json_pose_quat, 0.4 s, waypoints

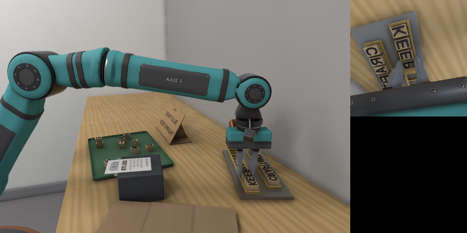R 829 -453 856, 0 -1 -100, -88 47 0, 25. Base. Camera 376 -931 1191, 43 86 -27, 89 -45 -2
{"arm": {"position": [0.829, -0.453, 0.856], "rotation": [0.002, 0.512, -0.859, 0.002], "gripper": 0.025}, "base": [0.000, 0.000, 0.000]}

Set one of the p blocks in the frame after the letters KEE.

{"arm": {"position": [0.829, -0.453, 0.855], "gripper": 0.040}}
